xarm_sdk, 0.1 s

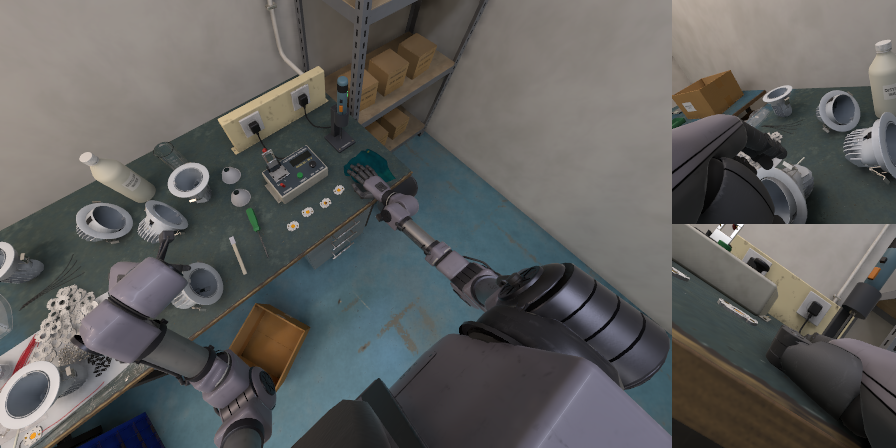R 502 -409 703, 49 6 -87, 87 -3 49, 42, tips 55 91 68, 30 144 96, 5 153 101, -20 145 97, -44 123 84. L 537 235 996, 28 -3 -96, -57 -81 -14, 96, tips 15 12 123, 26 -105 124, 5 -106 125, -16 -106 122, -40 -102 103. Base. Camera 204 -35 1526, 28 -23 -93, -62 -78 0
right.set_servo_cartesian([502.5, -408.7, 703.4, 150.7, -3.9, 90.0])
right.set_gripper_position(374)
right.move_thumb(55.1, 91.2, 67.8)
right.move_index(30.3, 143.5, 96.4)
right.move_middle(5.0, 153.5, 101.3)
right.move_ring(-20.1, 144.8, 97.2)
right.move_little(-44.4, 122.8, 84.3)
left.set_servo_cartesian([537.5, 234.7, 996.0, -171.7, -14.3, -37.2])
left.set_gripper_position(850)
left.move_thumb(15.0, 12.0, 123.1)
left.move_index(25.9, -105.4, 124.4)
left.move_middle(5.0, -106.2, 125.3)
left.move_ring(-16.1, -106.3, 121.7)
left.move_little(-39.7, -102.0, 103.2)
base.move(0.0, 0.0, 0.0)

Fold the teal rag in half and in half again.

right.set_servo_cartesian([501.8, -409.5, 700.4, 151.1, -4.0, 90.0])
right.set_gripper_position(367)
right.move_thumb(59.1, 92.2, 68.8)
right.move_index(30.7, 143.5, 96.5)
right.move_middle(5.0, 153.1, 101.8)
right.move_ring(-19.7, 144.2, 97.7)
right.move_little(-44.2, 121.6, 85.2)
left.set_servo_cartesian([537.4, 234.5, 995.9, -171.7, -14.3, -37.2])
